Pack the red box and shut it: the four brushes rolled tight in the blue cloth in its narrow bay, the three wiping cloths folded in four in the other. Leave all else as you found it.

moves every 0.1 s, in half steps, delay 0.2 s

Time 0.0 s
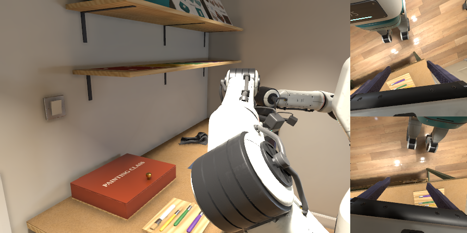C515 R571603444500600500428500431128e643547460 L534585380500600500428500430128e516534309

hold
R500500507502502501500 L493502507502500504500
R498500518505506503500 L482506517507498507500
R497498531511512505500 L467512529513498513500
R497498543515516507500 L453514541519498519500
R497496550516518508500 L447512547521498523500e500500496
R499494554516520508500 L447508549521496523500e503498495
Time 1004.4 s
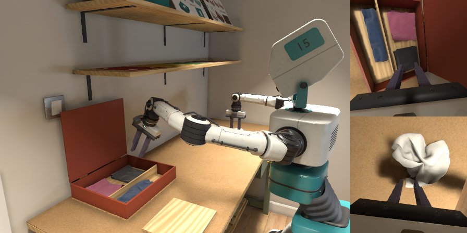C515 R603643666501600500586499449036e662577619 L454615522462590523423456546038e515562442

R499520502
R499516502
R499512502498498499497
hold
R500502500500500500500
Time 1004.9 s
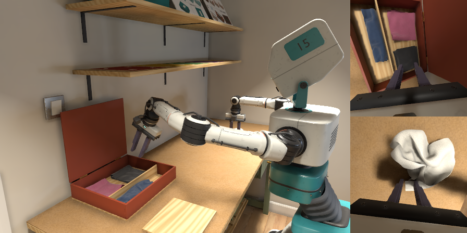C515 R603648666501600499586499449036e661580619 L454615522462590523423456546038e515562442

hold
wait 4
R500502500
hold
R500502500
R500502500
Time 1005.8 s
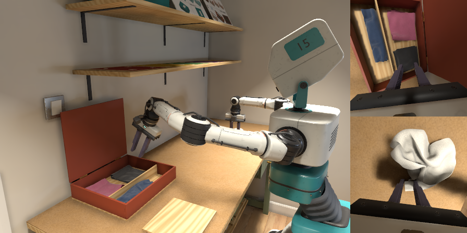C515 R603648666501600499587499450033e660580619 L454615522462590523423456546038e515562442

hold
R500502500
R500502500
R500502500
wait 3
R501502498500500500496
R504502498
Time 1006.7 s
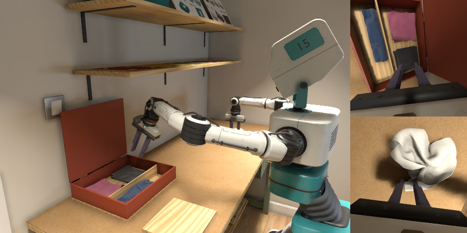C515 R603649666501600499587499450033e660580619 L454615522462590523423456546038e515562442

R506502499500500500496
R506502499
R504502498
R502502497500500500496
R504504498
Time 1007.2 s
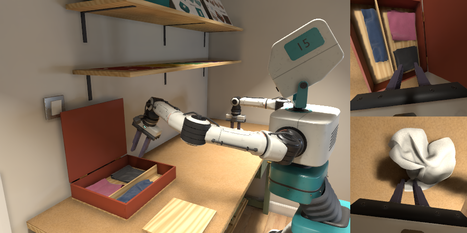C515 R604649666501600499586499450029e661581619 L454615522462590523423456546038e515562442

R504504498498500499496
R505504496
R505504496500500500496
R506504499
R506502499499500497496
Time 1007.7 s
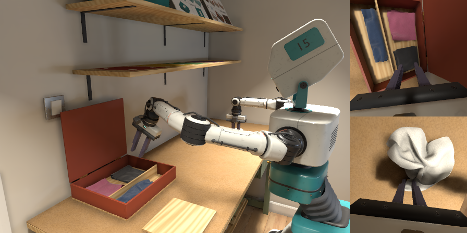C515 R605650665502600499587498450017e662581619 L454615522462590523423456546038e515562442

R506504499
R504504498500500500496
R504504498
R503504499500500500497
hold
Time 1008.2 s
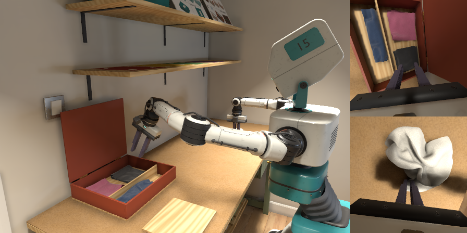C515 R606650665502600499587498450011e664581619 L454615522462590523423456546038e515562442

R503506499500500500497
hold
R502506501
hold
hold
hold
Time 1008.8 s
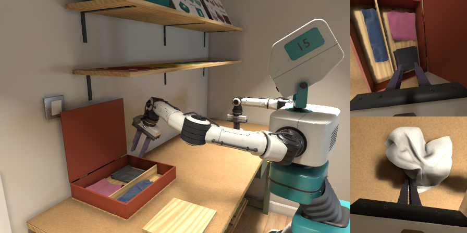C515 R606649664501600499587498450005e664581619 L454615522462590523423456546038e515562442

R502504501
hold
R502506501499500497505
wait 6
R501496498502498501500
R502490497
R502480494502496501505
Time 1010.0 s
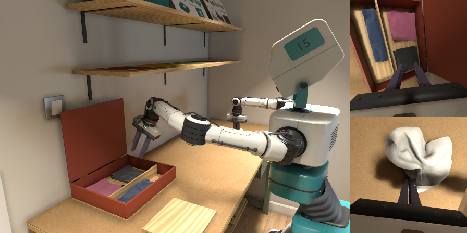C515 R606649664502600498587497450004e664581619 L454615522462590523423456546038e515562442

R498470492501492503500
R498466489502492504505
R498470485501492503500
R497480475500488500500
R497488467500486500500
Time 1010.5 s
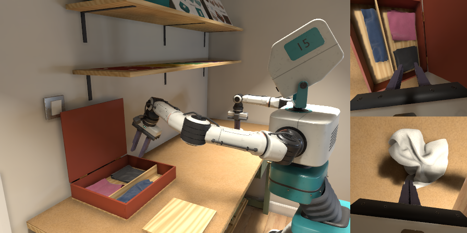C515 R606643662500600500589500454002e668579619 L454615522462590523423456546038e515562442

R495492464500486500500
R495494464500484500500
R495494464500484500500
R495492464497486501500
R496492465497486501500
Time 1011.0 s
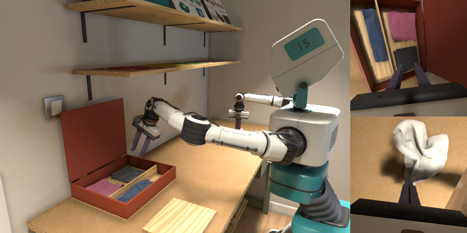C515 R605640654500600501594501466002e672578619 L454615522462590523423456546038e515562442

R497494463498484499500
R497494463500484500500
R495494464500486500500
R495494464500486500500e503490499
R495494464498486499500
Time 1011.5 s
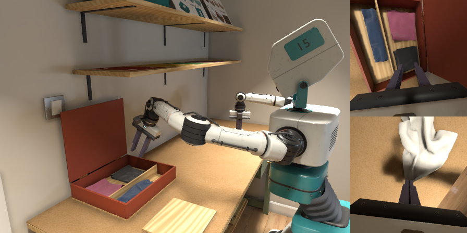C515 R604638644500600501598501480002e675578619 L454615522462590523423456546038e515562442

R495494464498486499500
R492498464500486500500
R492500464499486502500
R492502464497486501500
R490502463498486499500
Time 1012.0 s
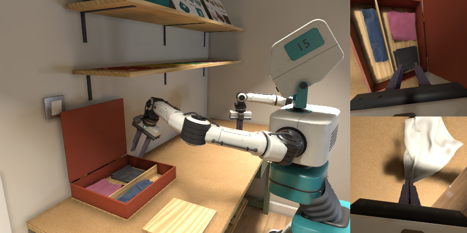C515 R602636634500600501600500493002e675576619 L454615522462590523423456546038e515562442

R490502463500486500500
R490502463500486500500
R489502465498486499500
R489502465498486499500
R490502463500486500500
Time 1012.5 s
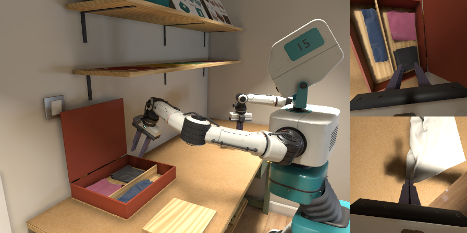C515 R599637624499600501600500506002e674577619 L454615522462590523423456546038e515562442

R492500464499486502500
R492500464499486502500
R490502463500486500500
R489502465500486500500
R489500465498486499500
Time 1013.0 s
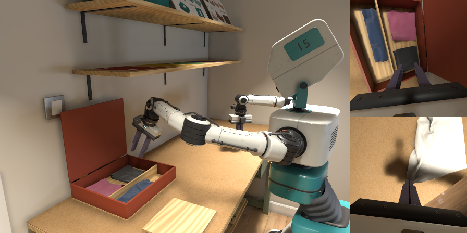C515 R597637614499600500598501520002e672577619 L454615522462590523423456546038e515562442

R492500464498486499500e486494500
R492502471500488500500e488492500
R494502480500492500500
hold
R499500497
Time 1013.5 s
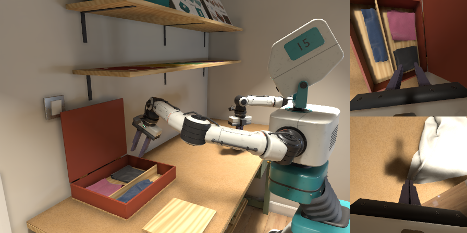C515 R594637605500600500595500532002e668576619 L454615522462590523423456546038e515562442

hold
R500500500
hold
R498500499
R493500496502498501500 L502500497499500497500
R486500489502496501500 L507498493
R477502481500494500500 L512496489499498497500
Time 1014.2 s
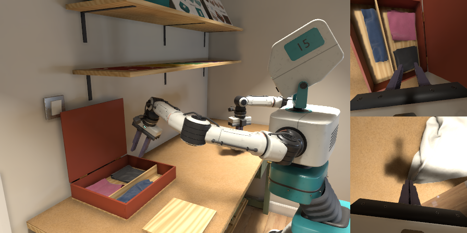C515 R594637604500600500594500533002e667576619 L454615522463590522423456546038e515562442

R470502476500492500500 L515494484498498496500
R468502475500492500500 L516496482498500496500
R468502475499492502500 L515496481498500496500
R467502474499492502500 L516496482498500496500
R467502474500492500500 L516494482498500496500
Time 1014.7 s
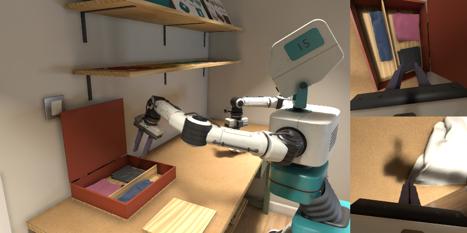C515 R587638598500600500592500539002e659576619 L457614519465591521421459546038e516562439

R467504474500492500500 L516494482498500496500
R468504475502492501500 L516494482498500496500
R468502475501492503500 L518496483498500496500
R467502474499492502500 L516496482498500496500
R468502472500494500500e463492488 L515496484498500496500
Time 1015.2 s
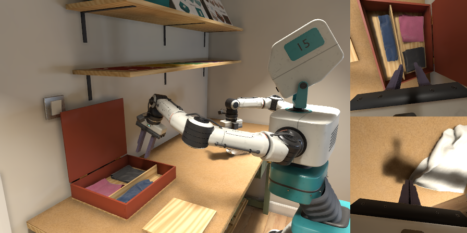C515 R577639590499600501588500547002e647577617 L462613513468593519420463547038e516562434

R471502472500494500500 L515496484498500496500
R471502472 L516496482498500496500
R471504472500496500500 L516494482498500496500
R471504472 L516494482496500495500
R472504470500498500500 L516496482e505492489
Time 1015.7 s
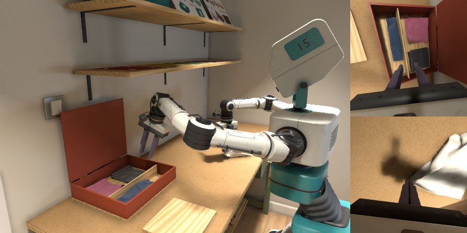C515 R569639584499600500586500551002e639576614 L466612509471594517419466547038e517561431

R472502470499498502500 L519498486498500496500
R472502470499496502500 L520500484496502495500
R472504470 L520502487496504495500
R472504470500496500500 L520504487497504493500
R472502470 L522504488497504493500
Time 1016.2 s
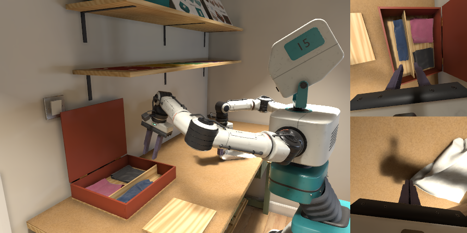C515 R561640576500600500585500553002e629576610 L471611504475596515418471549038e518561427

R472502470502498501500 L522504488496504495500
R471502472502498501500 L522504488496504495500
R471502472499496502500 L520506487496504495500
R472504470499496502500e470498476 L520506487496506495500
R472504470e469492474 L522504488496506495500
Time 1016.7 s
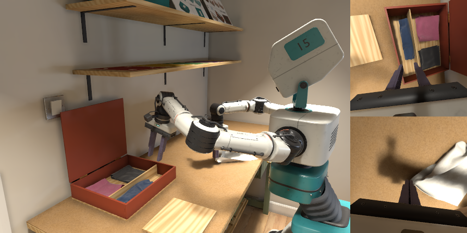C515 R553641568500600501583500555002e620577604 L477612501480597513419476553038e519561425

R473504468500498500500 L522506488497504493500
R473504468 L522506488497504493500
R475504468 L522504488496504495500
R475504468 L522504488496504495500
R475506468 L522504488496504495500
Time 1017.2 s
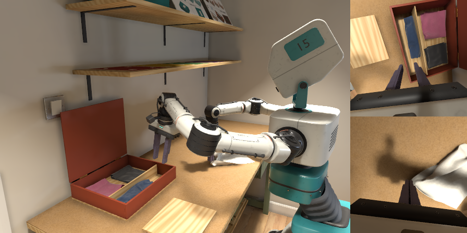C515 R545642559500600500582500557002e612576596 L483613497485598510420482557038e520563422

R475506468 L520504487496504495500
R475506468 L522504488496504495500e505498489
R476506466 L522504488499506494500e505498489
R476506466 L522504488497506493500e504500490
R475506468 L519506488496504495500
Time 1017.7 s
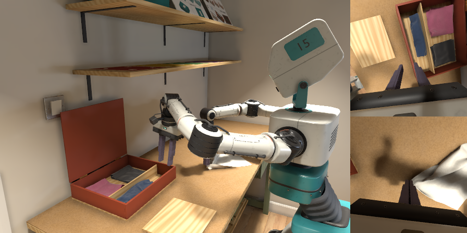C515 R539644550500600500582500557002e605577588 L489614494490599507422487561038e520563420

R481506474 L517504492498502496500
R487504480 L514502492498502496500
hold
hold
hold
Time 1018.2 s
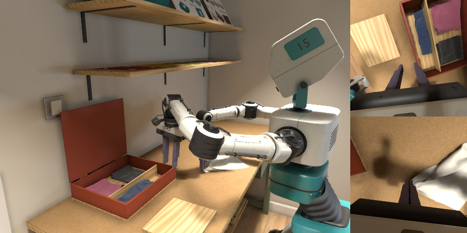C515 R534645543500600500582500557002e600578580 L493615491494600505423492564038e521563418

hold
R496502500
R492504497500502500500
R488504497500504500500
R484506495500504500500
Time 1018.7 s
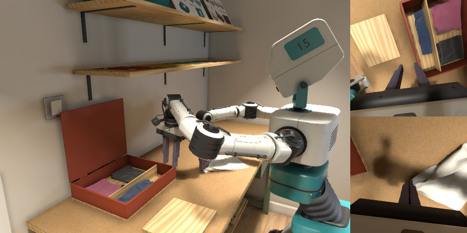C515 R533645543500600500582500557002e599578580 L493615491494600505424492564038e521563418

R483506494500506500500
R482506495500506500500
R483506496500506500500
R484508495
R486506496502504501500
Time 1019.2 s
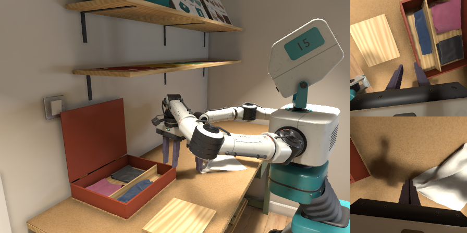C515 R529647542500600500585500553002e597579575 L493615491494600505423492564038e521563418

R489504498
hold
hold
hold
hold
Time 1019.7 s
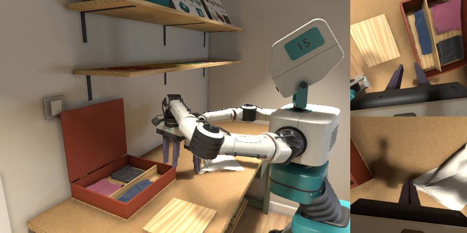C515 R526647541500600501586499551002e595580571 L493615491494600505424492564038e521563418

hold
R498502499499502502510
R497502498499502502507
hold
R497502498500500500509
R494502498
R497502498500500500505
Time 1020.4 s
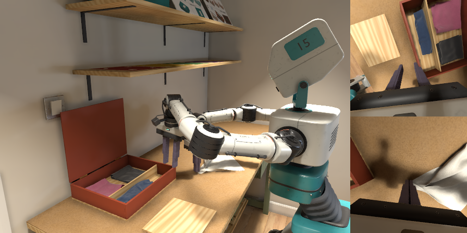C515 R526648541500600500587500550008e595580571 L493615491494600505423492564038e521563418

R497500498
R495500497500500500504
hold
R497500498
R497500498
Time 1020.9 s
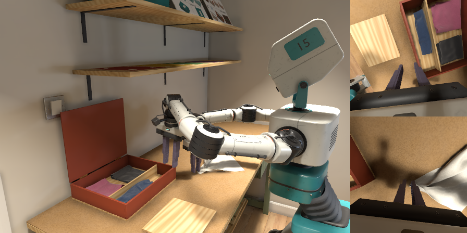C515 R525648540500600500587500550018e594580569 L493615491494600505423492564038e521563418

hold
R498500499
hold
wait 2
R497496498
R495492497497502501505
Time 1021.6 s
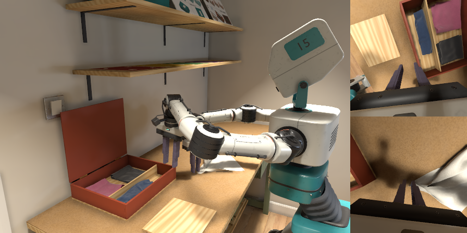C515 R524648540500600500587500550018e594580568 L493615491494600505424492564038e521563418

R493490496
R492490497500500500500
hold
hold
hold
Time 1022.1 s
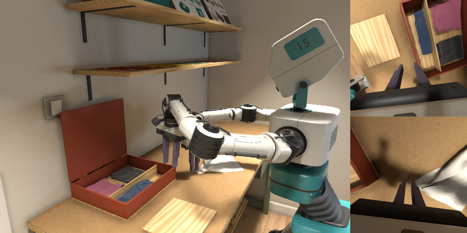C515 R523646539500600499587500549023e593579566 L493615491494600505423492564038e521563418

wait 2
R508496503500506500500 L503502507500504500500
R520490506500514500503 L508504514498506499500
R534486510500524500500 L514506523499508497500
R544484513500530500505e524484555 L518508528499510497500
R546484513500532500500 L518508531498512496500
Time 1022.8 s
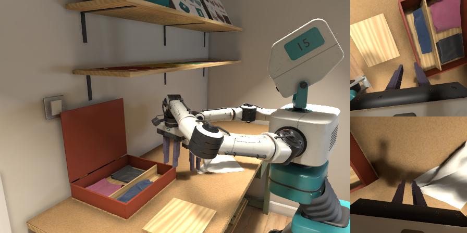C515 R525645539500600500589501545023e594579569 L494616493494600505425492566038e520563419

R546484513499532497500 L520508532498514496500
R546484513499532497500 L517510532499514494500
R546482513499532497504 L518508531498512496500
R546482513499532497500 L518508531499512497500
R546482513500532500500e529484537 L517508532499512497500
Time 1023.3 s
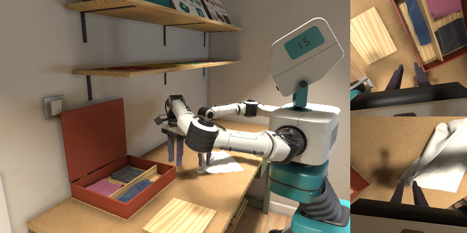C515 R537640543499600500599501517028e601576583 L499618501499600504433496574038e518561426

R546482513500532500500 L518508531499512494500
R546482513499532497504 L518508531498512496500
R545482512499530497500 L517510530498512499500e497492527
R546484513499530497500 L518514528500510500500e498494525
R546484513499532497500 L518514528502510501500e498498522
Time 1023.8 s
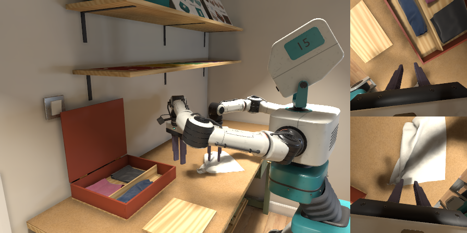C515 R549635546499600500599501486036e609572593 L504620510502600502442500581038e516561435

R545484512501532498500 L519516526500510500500
R543490511501532498500 L519516526500510500500
R540498509498532499503 L518516528502510501500
R535504508498532499500 L520516529500510500500
R533508507501532498500e523494517 L518516528500510500500
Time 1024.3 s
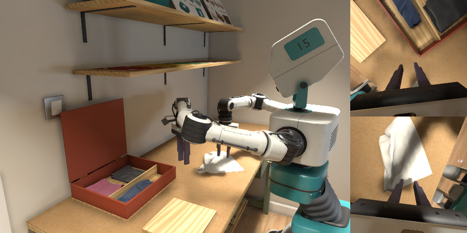C515 R562631550500600501590501457036e617570600 L509624517502600501450500587038e515561442

R535510505501532498500 L518516528499510502500
R535508505500532500500 L519516526501508503500
R533510507498530499500 L518514528502508501500
R533510507498530499500 L518514528500510500500
R535510505501532498500 L518516528500510500500e501498529
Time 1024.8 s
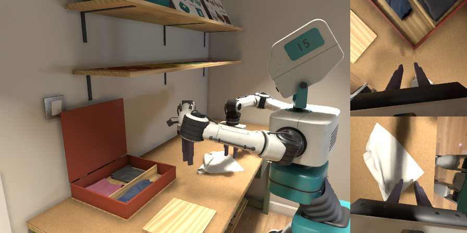C515 R571633551499600500573501432039e624570605 L514629525501600501458500591038e515562449

R535510505501532498500 L519516526500510500500e502498527
R533508507500532500500 L519516526500510500500e502502527
R533510507498532499500 L519518526499510502500
R533510507498530499500 L518516528501510503500
R533510507500530500500 L516516527502510501500
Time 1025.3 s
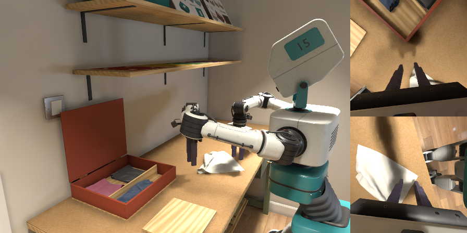C515 R581636553500600500549501413039e630570609 L519633532501600500467500594038e515562457

R527508505500526500500 L515512521500508500500
R518504502501518498500 L512508515
R509502501 L505504508500502500500
R503500499500502500500
hold
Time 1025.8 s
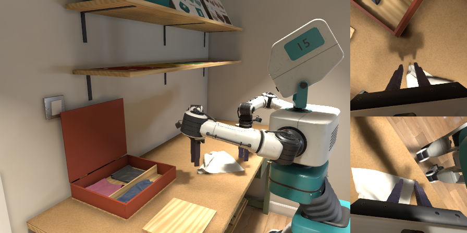C515 R588638555500600500526500403039e636571612 L524637538500600500474500597038e516564464

R500500500
L502500501
R498506499 L503506502500502500500
R496512495500502500497 L505512503500506500497
R494518491 L508520505500508500500
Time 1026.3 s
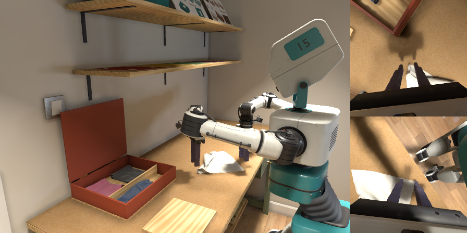C515 R589638554500600500525500403039e636571613 L524637539500600500475500597038e516564464

R493522489498502499500 L510524506500510500500
R493526489498504499500 L513526506500512500500
R490526489 L513528506500512500500
R491524487500502500500 L513528506500510500500
R493524489500504500497e485504493 L512526507500510500500e502504511
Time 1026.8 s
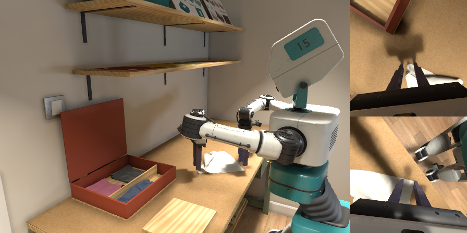C515 R587644552501600500523499403036e633574611 L527643540500600500484500599035e516566466

R494520491 L510520506500510500497
R494512494 L507514504
R498506496 L503508502500502500500
hold
hold
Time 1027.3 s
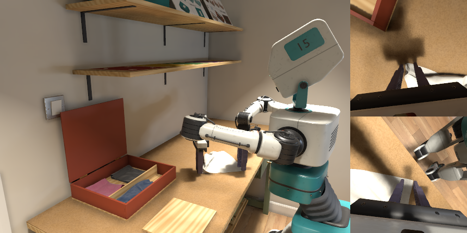C515 R585649549501600500521499402033e630576610 L529649542500600500491500600035e516568469

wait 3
R500502500 L500502500
L500504500
R500502500 L500506500
R500504500 L500506500
L500506500
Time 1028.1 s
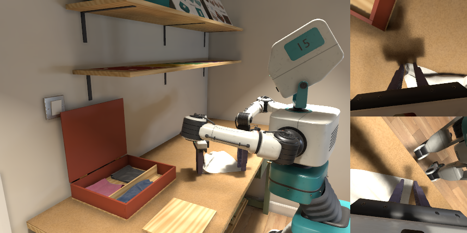C515 R585649549501600500521499402033e630576610 L529649542500600500491500600032e516569469

R500502500 L500506500
R500502500 L500506500
R500504500
hold
hold
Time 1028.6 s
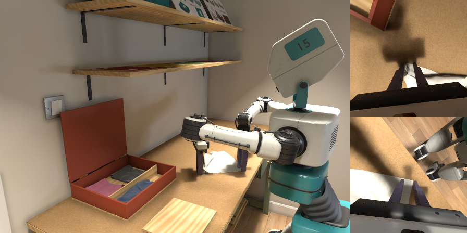C515 R585650549500600500521499402033e630576610 L529650542500600500491500600032e516569469

R500502500500500500496 L500506500500500500496
R499502502 L499506502
R500502504 L500506504500500500496
R498502506 L498506506
R498502506498500499496 L498504506
R497504508 L500504504498500499496
R497504508500502500496 L500506507
R499504509 L500506507500500500496
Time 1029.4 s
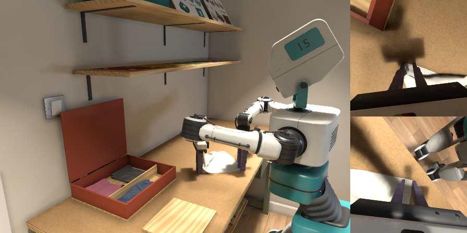C515 R585650550501600499521499402026e630577610 L529650543500600500491500600028e516570469

R500504507500500500496
R498504506 L500506504499500502496
R498504506500500500496 L498506506
R499504509 L498506506498502499496
R498504506500500500496 L498506506
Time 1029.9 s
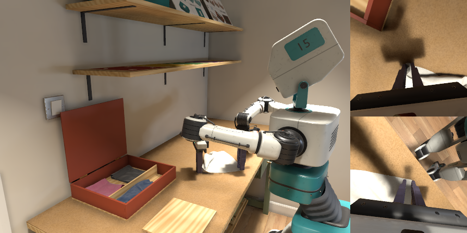C515 R585650552500600499521499402018e631577611 L529650544500600500491500600016e516570471

R498504506 L500506504500500500496
R500504504500500500497 L501506503
hold
R499506502501500498497 L501506503500500500496
hold
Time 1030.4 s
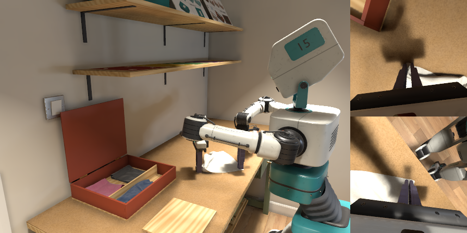C515 R584650553500600499521499402004e632577611 L529650545500600500492500600013e517570472

R500504500
hold
L500508500
L500506500
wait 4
R500502500
R500498500500500500507
R500494500
R500490500499500502508
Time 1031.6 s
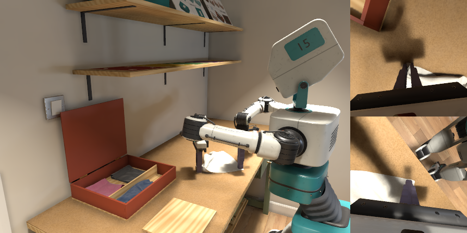C515 R584650553501600500521500402000e632577611 L529650545500600500492500600012e517570472

R500490500
R498490499500502500507 L500504500
R499490497 L500504500498500499500
R502492494500500500509
R503494492
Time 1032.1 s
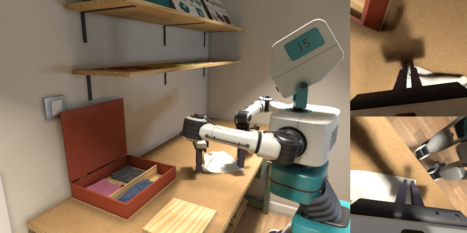C515 R584647553500600500520500402013e632576611 L529650545500600500491500600012e517570472

R501494491500500500510 L500502500
R501492491
R503494492500500500504
R502496494 L500502500500500500497
R500496496
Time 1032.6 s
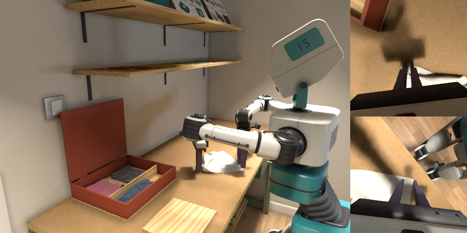C515 R585645551500600500520500402036e631574610 L529650545500600500492500600011e517570473

hold
hold
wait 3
R499510497
R499518494
R499520494503500499500
